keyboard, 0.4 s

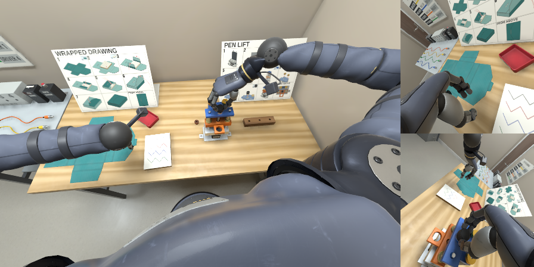R 78 417 350, -4 100 2, -100 -4 -9, 20, tips 15 30 124, 24 65 125, 7 64 125, -10 42 56, -22 42 51. L -291 511 239, 0 100 0, 85 0 -53, 30, tips 15 -24 124, 24 -70 125, 6 -69 125, -10 -40 67, -21 -39 60. Base. Head -21 61. Camera 643, 0 87 49, 100 0 0

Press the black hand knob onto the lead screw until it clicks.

R> f6 x15
